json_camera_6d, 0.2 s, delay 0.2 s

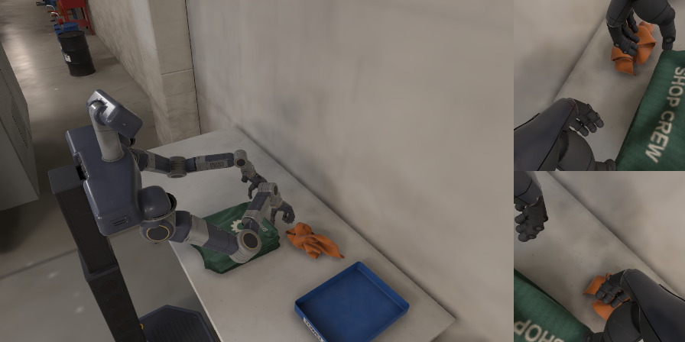R 100 227 1576, -13 86 50, 80 -20 56, 50, tips 15 15 124, 21 79 125, 4 80 125, -13 80 122, -28 82 109. L 3 132 1708, -17 80 58, -99 -13 -10, 49, tips 15 -15 124, 21 -79 125, 4 -79 125, -12 -80 122, -28 -82 109. Base. Camera 1231, -1 -81 -59
{"right": {"position": [0.100, 0.227, 1.576], "rotation": [-0.579, -0.476, 0.662, 0.804, -0.199, 0.560], "gripper": 0.050, "thumb": [0.015, 0.015, 0.124], "index": [0.021, 0.079, 0.125], "middle": [0.004, 0.080, 0.125], "ring": [-0.013, 0.080, 0.122], "little": [-0.028, 0.082, 0.109]}, "left": {"position": [0.003, 0.132, 1.708], "rotation": [0.004, 0.589, -0.808, -0.986, -0.132, -0.101], "gripper": 0.049, "thumb": [0.015, -0.015, 0.124], "index": [0.021, -0.079, 0.125], "middle": [0.004, -0.079, 0.125], "ring": [-0.012, -0.080, 0.122], "little": [-0.028, -0.082, 0.109]}, "base": [0.000, 0.000, 0.000]}

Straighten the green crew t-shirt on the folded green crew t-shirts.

{"right": {"position": [0.102, 0.210, 1.544], "rotation": [-0.572, -0.477, 0.667, 0.818, -0.269, 0.509], "gripper": 0.050, "thumb": [0.015, 0.015, 0.124], "index": [0.021, 0.079, 0.125], "middle": [0.004, 0.079, 0.125], "ring": [-0.013, 0.079, 0.122], "little": [-0.028, 0.082, 0.109]}, "left": {"position": [-0.015, 0.099, 1.698], "rotation": [0.055, 0.587, -0.807, -0.996, -0.028, -0.089], "gripper": 0.051, "thumb": [0.015, -0.014, 0.124], "index": [0.021, -0.079, 0.125], "middle": [0.004, -0.080, 0.125], "ring": [-0.012, -0.080, 0.122], "little": [-0.028, -0.082, 0.109]}, "base": [0.000, 0.000, 0.000]}
